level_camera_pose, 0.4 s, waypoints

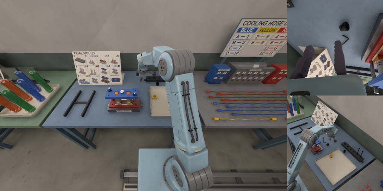R -22 480 622, -12 97 19, 10 21 -97, 44. Base. Head 0 47. Camera 617, 0 73 68, 100 0 0
R495620405488597519510521403044 B500500500 E500500

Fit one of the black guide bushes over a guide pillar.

R500620409480593531554537425044 E499500
